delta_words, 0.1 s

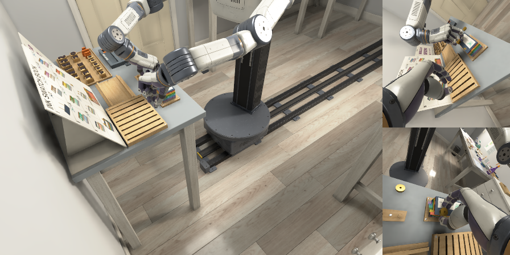R -198 597 851, 1 100 -1, 98 -1 19, 27, tips 15 26 124, 24 68 125, 7 69 125, -10 40 66, -22 39 59. L -154 529 629, -31 95 -8, 53 10 -84, 13, tips 15 -33 125, 24 -60 125, 7 -61 126, -10 -40 66, -21 -39 60. Base. Camera 1467, -5 72 69, 100 6 0

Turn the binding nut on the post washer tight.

R left 1 down 1 near 1 ccw 8 tipleft 1 open 1t500500500m500500500r500500500l500499499 L right 0 tipaway 0 open 1t500500500r500500500l500500500 B500500500
